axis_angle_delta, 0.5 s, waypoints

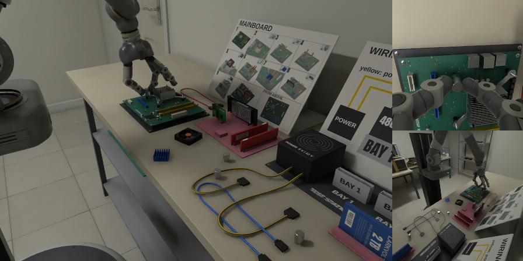R 502 223 59, 16 -1 -99, 99 -3 16, 11, tips 0 -19 176, 30 98 175, 0 16 177, -30 98 175. Camera 143 -760 434, 44 76 -47, 86 -51 -2

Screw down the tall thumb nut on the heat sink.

position: 0.1 0.1 0.1; rotation: -0.08 -0.34 0.94 0.3; gripper: 2.0; thumb: 0.0 -0.6 0.0; index: 0.0 0.0 -0.1; middle: 0.0 0.5 0.1; ring: 0.0 0.2 -0.1
